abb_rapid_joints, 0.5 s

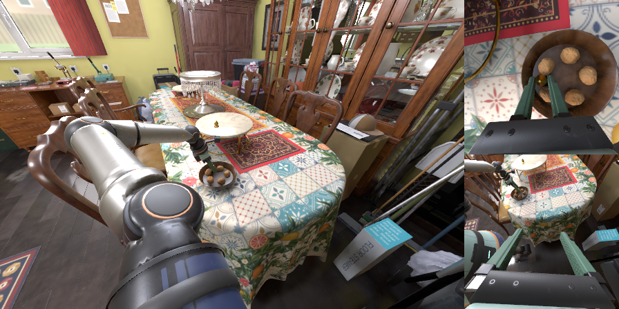R joints 82 36 -38 104 -71 89 3, 402 -50 348, 5 77 -64, 95 -24 -21, 80. L joints 71 118 -94 99 -79 47 -26, 257 628 23, 35 7 -93, -3 -100 -8, 25. Torso joints 237. Camera 80 78 514, 37 73 -58, 89 -45 0
T_ROB_R: MoveAbsJ [81.7,35.7,-38.2,103.8,-70.5,88.5,3.1], vmax, fine, tool0;
T_ROB_R: g_MoveTo 80.0;
T_ROB_L: MoveAbsJ [71.2,118.0,-94.4,98.9,-79.3,47.3,-25.9], vmax, fine, tool0;
T_ROB_L: g_MoveTo 25.2;
Set_torso [237.1];

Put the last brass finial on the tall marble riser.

T_ROB_L: MoveAbsJ [71.1,118.3,-93.1,98.7,-78.6,48.9,-26.1], vmax, fine, tool0;
T_ROB_L: g_MoveTo 22.2;
